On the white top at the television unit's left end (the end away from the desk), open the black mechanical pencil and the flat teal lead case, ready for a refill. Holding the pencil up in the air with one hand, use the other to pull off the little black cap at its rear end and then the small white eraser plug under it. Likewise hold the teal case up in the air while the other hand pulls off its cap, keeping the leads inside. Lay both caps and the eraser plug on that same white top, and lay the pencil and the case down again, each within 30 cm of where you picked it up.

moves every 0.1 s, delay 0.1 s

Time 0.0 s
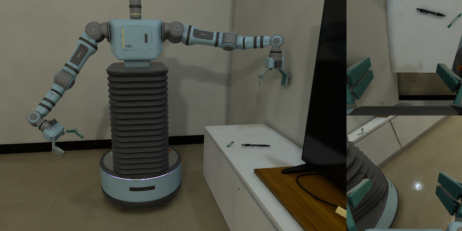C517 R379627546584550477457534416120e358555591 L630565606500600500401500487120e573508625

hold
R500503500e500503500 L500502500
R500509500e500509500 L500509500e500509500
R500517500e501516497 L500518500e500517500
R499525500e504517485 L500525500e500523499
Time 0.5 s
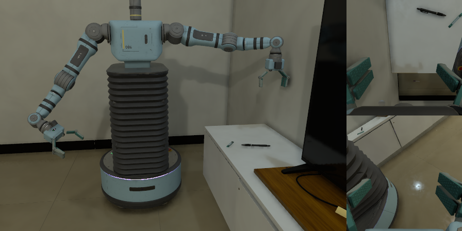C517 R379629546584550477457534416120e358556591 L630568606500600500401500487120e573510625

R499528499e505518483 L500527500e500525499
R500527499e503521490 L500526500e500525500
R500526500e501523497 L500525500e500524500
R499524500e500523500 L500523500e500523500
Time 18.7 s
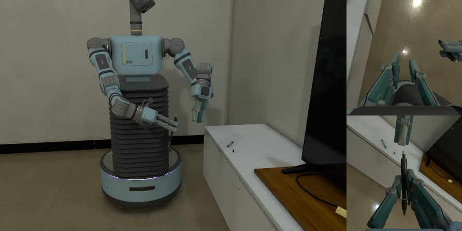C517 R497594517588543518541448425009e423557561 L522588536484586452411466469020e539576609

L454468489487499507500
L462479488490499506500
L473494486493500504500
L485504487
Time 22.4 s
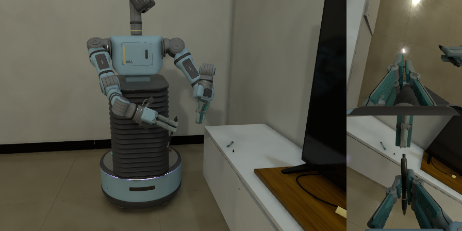C517 R496594517588543518536463415009e423557561 L529592534483589458411468469003e540575607

R500500500543521508500 L546532503513501493500
R500500500542521509500 L546532503513501493500
R500500501543521509500 L546532504513501493500
R500500501542521508500 L546531503512500492500
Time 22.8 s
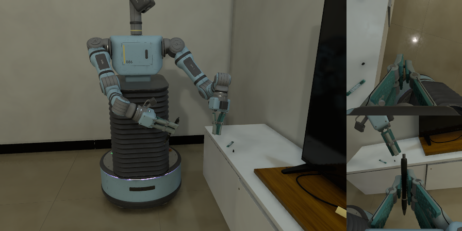C517 R497594517588544518508523403009e423557561 L548606535488597477408481466003e544571604

R499500500543521508500 L547532503512501492500
R500499500543521508500 L545531503512501492500
R500499500542520508500 L542531503512501492500
R500500501527513506500 L528531502508501493500
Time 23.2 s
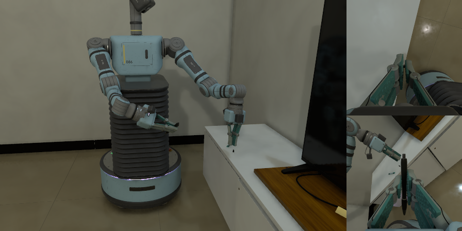C517 R497594517588543518477574436009e423557561 L566619536494600494407493465003e544565595

L514530501504501494500
L506524500
R500499500 L502517499
L500508499
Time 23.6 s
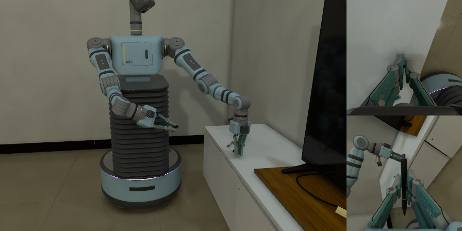C517 R497594517588544518470582451009e424558561 L572630537499600501406500466003e541560586

hold
hold
L499500500500500500511
hold
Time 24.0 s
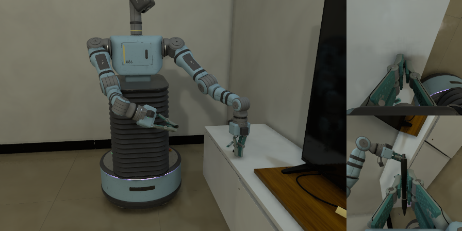C517 R497594517588544518470582451009e424557561 L572631536500600500406500466003e541560586

hold
hold
L500498499
L500489499
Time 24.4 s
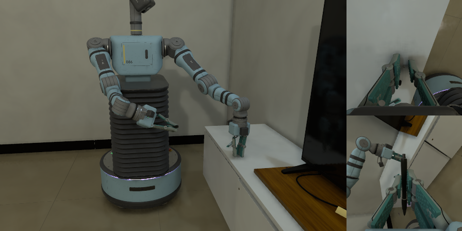C517 R497594517588544518470582451009e423557561 L572631536500600500406500466017e541560586

L498478500499500501509
L487471500497500502500
L474470500495501504500
L460473500492501507500
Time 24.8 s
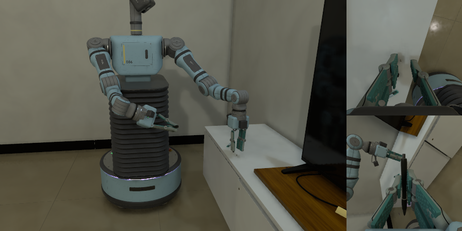C517 R497594517588544518470582451009e423557561 L569622536500600497406498466026e542563590

L452476500490502509500
L447478500490502510500
L447479499490502511500
L447479499490502511500
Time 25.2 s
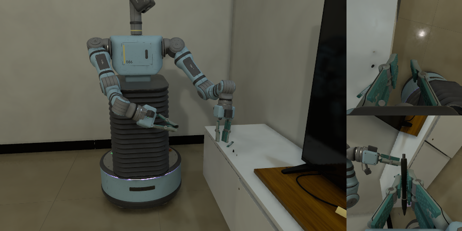C517 R497594517588544518470582451009e423557561 L550612535491598482406485469026e542571601

L447478499490502511500
L446478499489502510500
L446478498489502510500
L446477498489503510500
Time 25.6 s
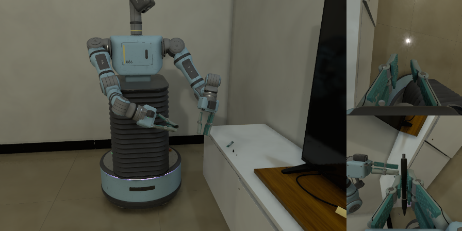C517 R497594517588544518470582451009e423557561 L528603535479592467408470474026e538576607

L447477498490503511500
L448478498490502510500
L449481498490502509500
L457491494491502507500
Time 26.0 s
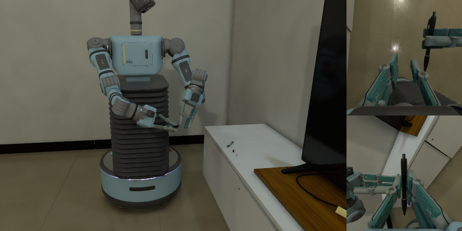C517 R497594517588544518470582451009e424557561 L507594534468583454412456482026e528582608

L467502491494502506500
L478510489
L487513490
L494509494
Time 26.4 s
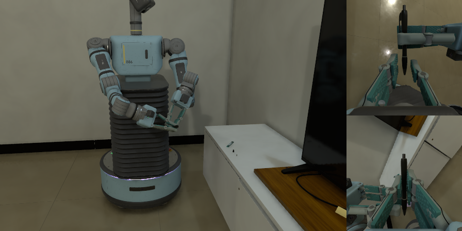C517 R497594517588544518470582451009e424557561 L495595530462577450415450487026e514586608

hold
hold
L500500500499500500474
L500500500
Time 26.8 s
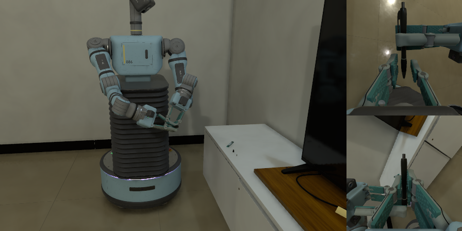C517 R497594517588544518470582451009e424557561 L494596529462577450415449487026e512586608

hold
hold
hold
hold
R500500500500500500517
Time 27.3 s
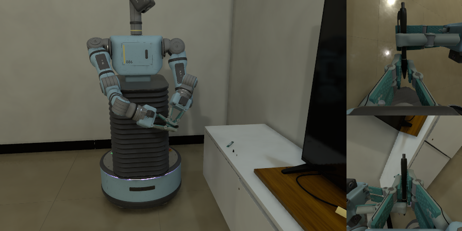C517 R497594517588544518470582451009e423557561 L494596529462577449415449488011e512586608

hold
hold
hold
R495497499
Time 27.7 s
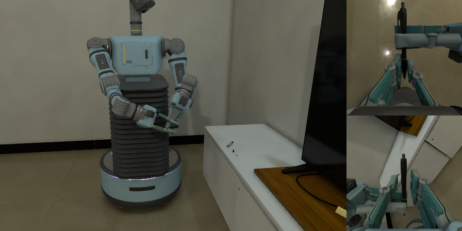C517 R497594517588544518470582451026e423557561 L494596529462577449415449488011e512586608

R485493497
R478490496 L505502502501499500500
R478490497 L515505505
R484492498 L527509511503500498500
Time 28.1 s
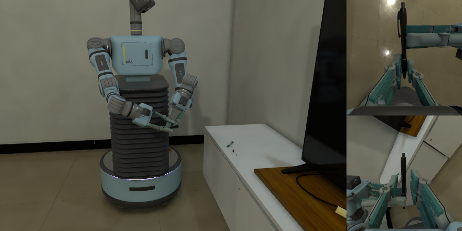C517 R491591516588544518469582451026e421560562 L495597530462577449415449487011e513586608

R492496499 L537512518505500497500
L543512523507499496500
L547513525508499495500
L549513525508499495500
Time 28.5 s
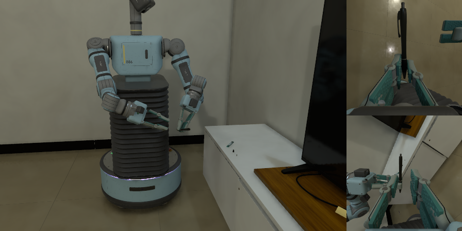C517 R487589515588544518469582451026e419561562 L508601536465581454413453483011e530583616

L549514526508499495500
L549513527508499495500
L549513527509499495500
L550513527509499495500
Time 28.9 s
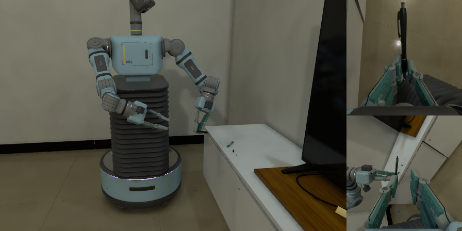C517 R487589515588544518470582451026e419561562 L528607547471588463411461478011e549572626

L549513526508499495500
L550513527508499494500
L550513527509499494500
L548513526509499494500
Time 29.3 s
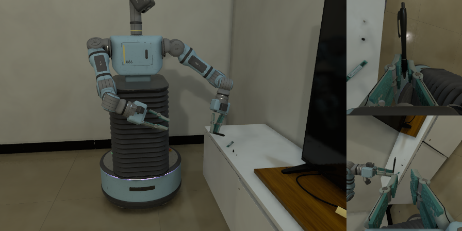C517 R487589515588544518470582451026e419561562 L549612558477593473409469472011e561559634

L548513526508499495500
L549514527508500494500
L549513527509499494500
L548513527509499494500
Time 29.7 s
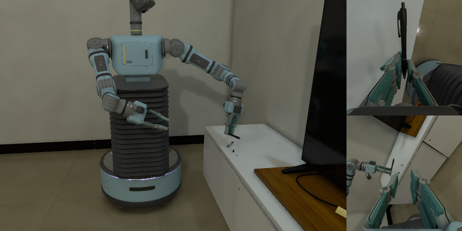C517 R487589515588544518470582451026e419561562 L569618569482597484408478469011e565551636

L548514526509499494500
L539518521507499494500
L524525514505500495500
L511527506
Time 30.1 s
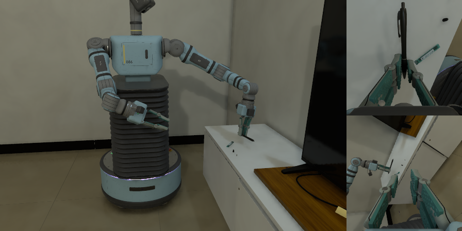C517 R487589515588544518470582451026e419561562 L588623579488599494407487465011e565552633

L503521501501500498500
L499513500
L498506499
hold
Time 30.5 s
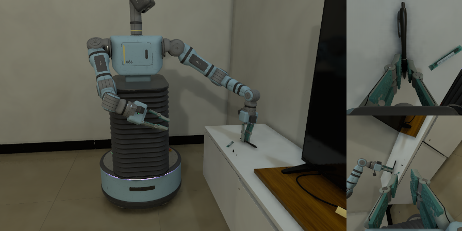C517 R487589515588544518470582451026e419561562 L592631581490599497407490465011e562558629

hold
L499501499500500500514
hold
hold
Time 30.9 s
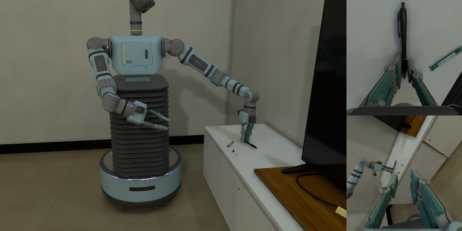C517 R487589515588544518470582451026e419561562 L591632581491600497407491465011e562558629

hold
L500501500
R499501501503501502500 L500492500
R497502502506501505500 L499482500500501501500
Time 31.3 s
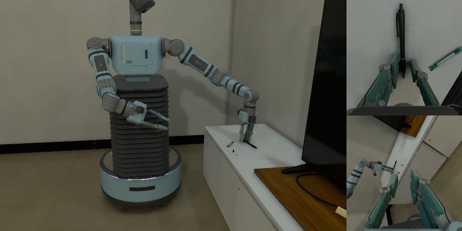C517 R487589515588544518470582451026e419561562 L591632581491600497407491465024e562558629

R494504504509502508500 L496477500499505500500
R493505506512502509500 L492479498499510500500
R491508508514503511500 L489486496498514499500
R491510508514503512500 L487493495498517499500
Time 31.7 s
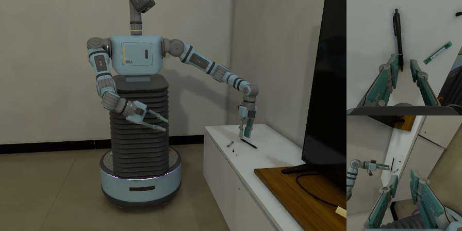C517 R485591517584549522461584462026e419561562 L590624581492600496405492471025e565552633

R491512509513502511500 L486497496498519499500
R492512509512502510500 L486498496498519500500
R493510508510502508500 L486498496497519500500
R495508506507501506500 L486497496497519499500
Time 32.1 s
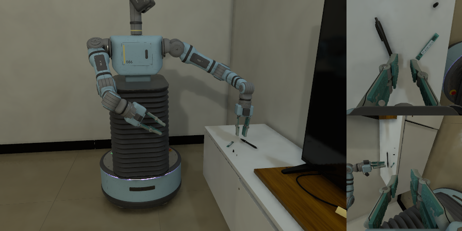C517 R482595520578556528448583478026e419560561 L586622579494600496400493493025e566551635

R497504503504500503500 L487497496497518499500
L487497495498518499500
R500500500500500501500 L487498496498518499500
L486498496497518499500
